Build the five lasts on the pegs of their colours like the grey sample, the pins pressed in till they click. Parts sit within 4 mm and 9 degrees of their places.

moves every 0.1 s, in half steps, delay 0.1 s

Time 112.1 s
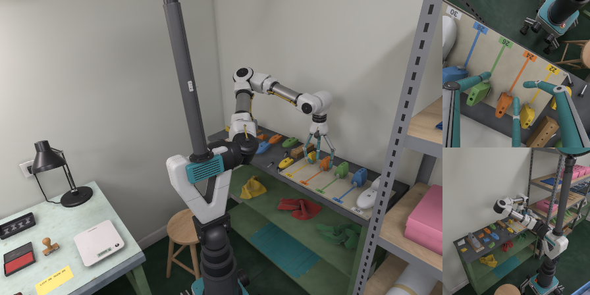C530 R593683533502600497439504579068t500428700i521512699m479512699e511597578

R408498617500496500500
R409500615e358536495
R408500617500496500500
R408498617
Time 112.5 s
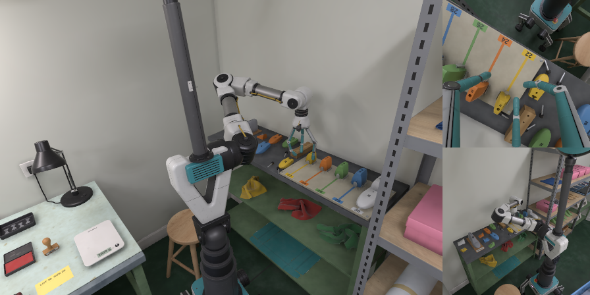C530 R580683549503600496438505578068t500428700i521512699m479512699e488602578

R408498617501496498500
R408502617501496498500
R409510615
R410518613500496500500e417550475
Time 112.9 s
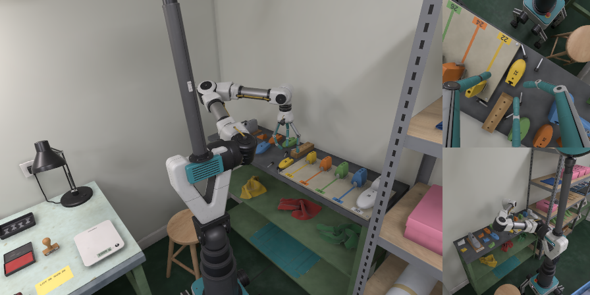C530 R567684567504600496436506577068t500428700i521512699m479512699e469610574

R412528614500496500500e428546475
R412534614500496500500
R412538612500496500500
R416540609
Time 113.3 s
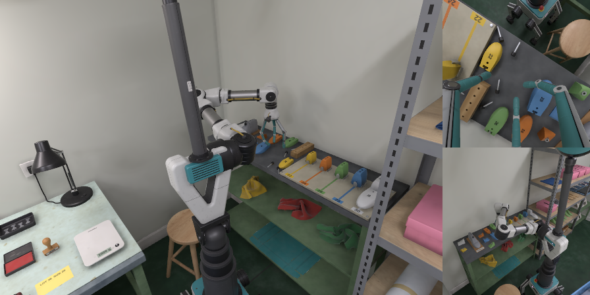C530 R553688586505600495435507576068t500428700i521512699m479512699e457618569

R421538600500496500500
R435532580
R452524559
R470514534
